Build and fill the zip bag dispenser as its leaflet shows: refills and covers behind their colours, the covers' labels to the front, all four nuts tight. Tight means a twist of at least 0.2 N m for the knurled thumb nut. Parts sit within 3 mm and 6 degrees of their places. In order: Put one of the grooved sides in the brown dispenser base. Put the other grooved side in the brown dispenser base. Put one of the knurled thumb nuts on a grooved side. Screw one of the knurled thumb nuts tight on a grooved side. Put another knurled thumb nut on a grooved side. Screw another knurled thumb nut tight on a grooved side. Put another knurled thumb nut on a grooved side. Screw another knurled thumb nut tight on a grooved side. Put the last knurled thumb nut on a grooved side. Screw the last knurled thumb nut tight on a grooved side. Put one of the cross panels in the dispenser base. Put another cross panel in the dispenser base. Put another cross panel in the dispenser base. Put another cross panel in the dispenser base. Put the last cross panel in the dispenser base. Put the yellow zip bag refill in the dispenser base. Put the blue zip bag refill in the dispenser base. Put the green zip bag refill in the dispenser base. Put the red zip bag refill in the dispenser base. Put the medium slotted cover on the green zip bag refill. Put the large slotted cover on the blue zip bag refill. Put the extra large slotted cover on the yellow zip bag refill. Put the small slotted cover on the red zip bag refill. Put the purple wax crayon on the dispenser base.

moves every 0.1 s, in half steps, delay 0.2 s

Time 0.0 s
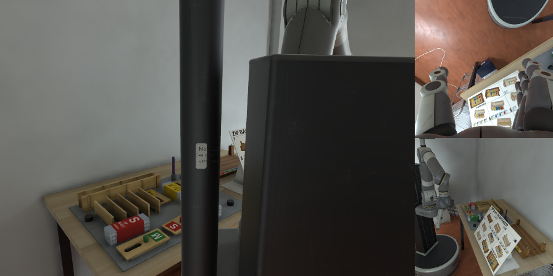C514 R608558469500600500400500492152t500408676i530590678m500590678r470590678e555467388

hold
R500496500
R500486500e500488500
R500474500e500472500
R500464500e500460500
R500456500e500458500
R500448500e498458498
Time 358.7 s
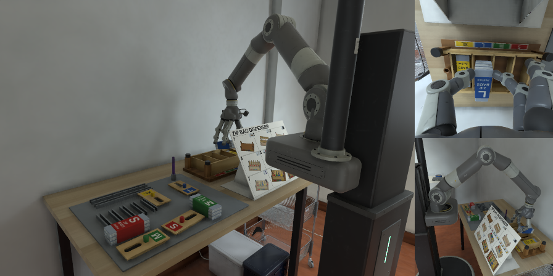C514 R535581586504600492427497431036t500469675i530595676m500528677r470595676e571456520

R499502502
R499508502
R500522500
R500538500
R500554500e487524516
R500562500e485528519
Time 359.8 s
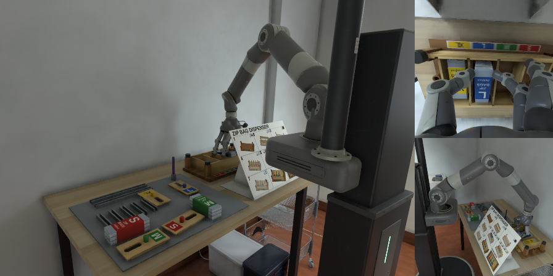C514 R535598586504600491427497431036t500469675i530595676m500528677r470595676e568464526

R497500503
hold
hold
Rt500511497m500483495
Rt500501500m500499500
Rt500498500m500501500
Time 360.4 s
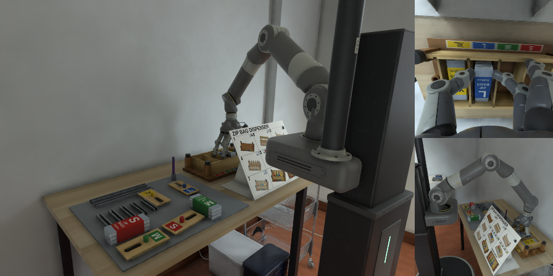C514 R535598586504600492427497431036t500469675i530595676m500528677r470595676e567464526

Rt500497500m500502500
Rt500497500m500502500
hold
Rm500501499
Rt500498500i500512494m500502500r500512494
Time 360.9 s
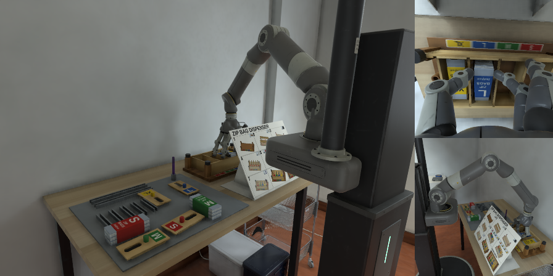C514 R535598586503600492428497431044t500465675i530595676m500533678r470595676e567464526

Ri500519490r500520489
Ri500518489m500502501r500520488
Rt500498501i500512491r500516489
Ri500506495r500511491
R500488500i500508494r500507494
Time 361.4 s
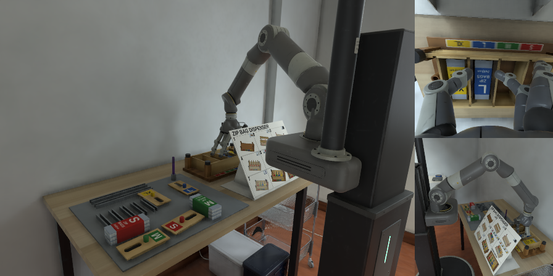C514 R535598586503600492428497431048t500463675i530613667m500535678r470615665e567464526

R500466500
R495446483r500502498
R484436453i500505496
R469442421498500499500i500505495
R459458398i500505495
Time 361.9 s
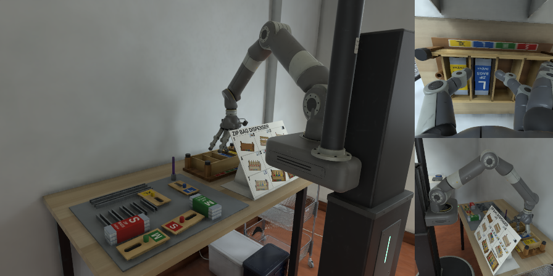C514 R534590584503600492428497431050t500462676i530619662m500535678r470624657e569457520

R456474385497502497500i500505496
R456482382
R454488381
R454494381i500501499
R456498380497502497500
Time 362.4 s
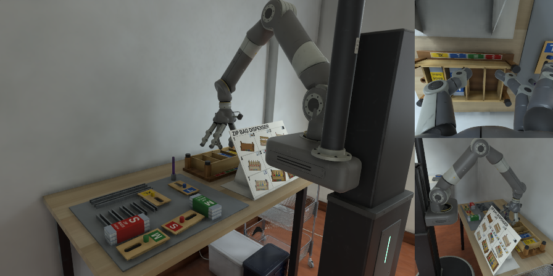C514 R523581555504600491427497432050t500462676i530624657m500535678r470624657e566443503

R457500381
R454504381
R456506382497500500500
R454512381
R454516381497502500500e469498459
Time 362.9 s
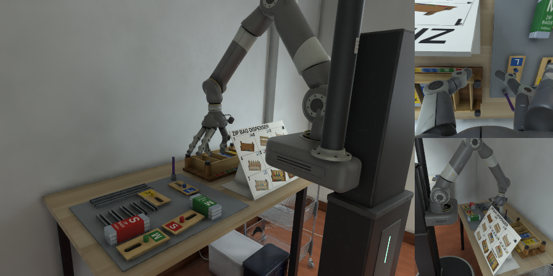C514 R511581522505599491426497433050t500462676i530625657m500535678r470624657e561438490

R456522382
R456528385498500499500
R460536393498500499500
R464548404
R475550429497500500500
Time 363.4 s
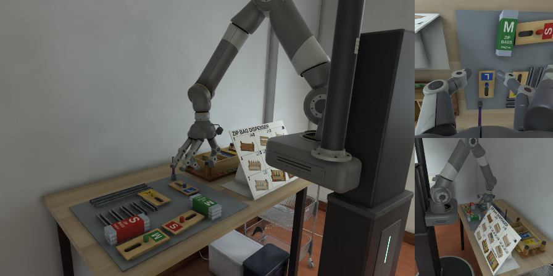C514 R499587489506599489425497434050t500462676i530625657m500535678r470624657e550439480

R487542462
R494530485
R498516496
R500506500
hold
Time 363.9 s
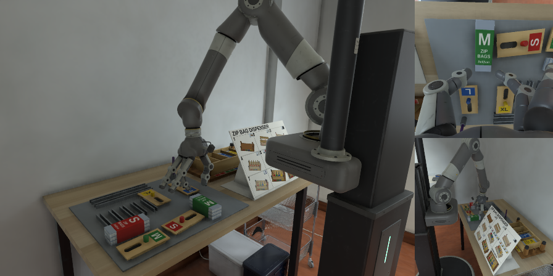C514 R494598476507599488425497434050t500462676i530625657m500535678r470624657e540445479

hold
hold
hold
hold
R499520502
R499538502
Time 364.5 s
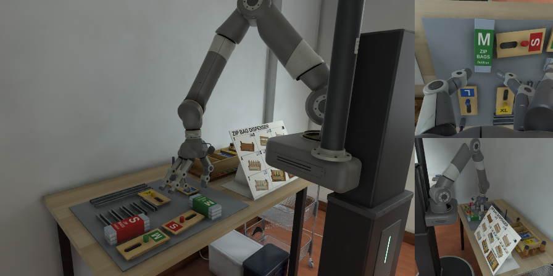C514 R494598476506599488425497434050t500462676i530625657m500535678r470624657e540445480

R500544500
R500538500
R502522501
hold
hold
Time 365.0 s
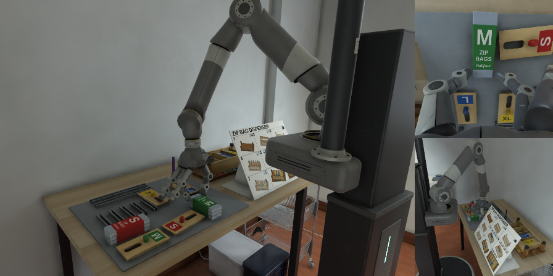C514 R494608476506599488425497434050t500462676i530625657m500535678r470624657e534451482

hold
Rt500505500m500496500
Rm500495500
Rt500505500m500495500
R501500498t500501500m500499500
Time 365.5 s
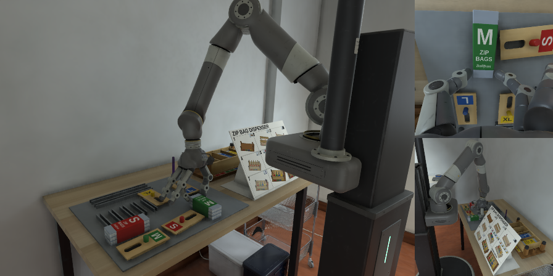C514 R494608476506599488425497434045t500464676i530625657m500533678r470624657e534451482

Rt500509497i500497503m500486496r500497503
Rt500518495i500493506m500473491r500494505
Rt500523492i500493506m500465486r500493506
Ri500492506m500467487r500492506
R500496500500502500500t500524492i500492506m500467487r500492506
R499478502502508501500i500492506r500492506
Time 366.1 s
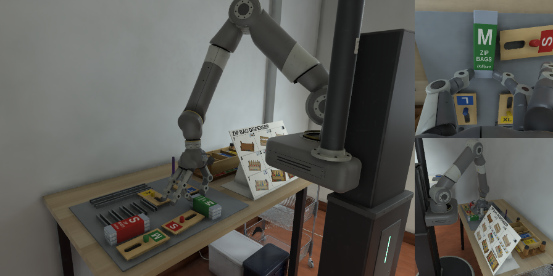C514 R494608476506599488425497434036t500468675i530617663m500528677r470617663e534451482

R502454507502518501500t500522493i500492505r500492505
R512430527502542501500i500492505r500492505
R518416551503566503500i500493504r500492505
R525420577504584501500i500493504r500492505
R530432593504594501500i500494503r500492504
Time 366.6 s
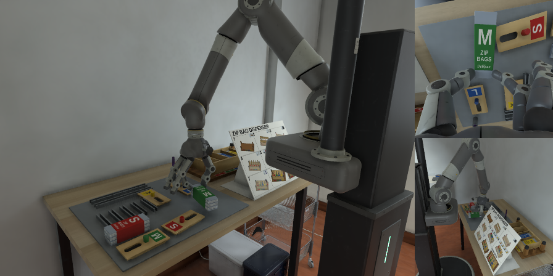C514 R495594482501599489408496460035t500469675i530605671m500528677r470605671e546441478

R532448607506600499500
R536460611507602498500i500496502
R534468612507602495500i500496502r500497501
R534476612507604495500e492502491
R534482614507604495500
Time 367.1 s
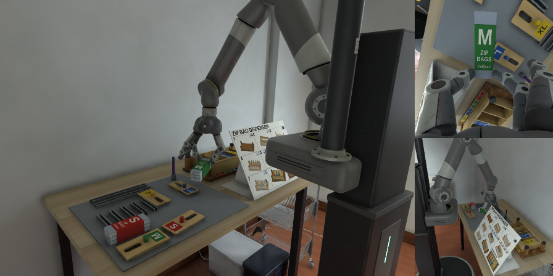C514 R504580511495600498414497552035t500469675i530598675m500528677r470596676e557434475

R534486614506604492500
R534490617502604491500
R534494620502604491500
R535500623502600491500
R534504620501596493500
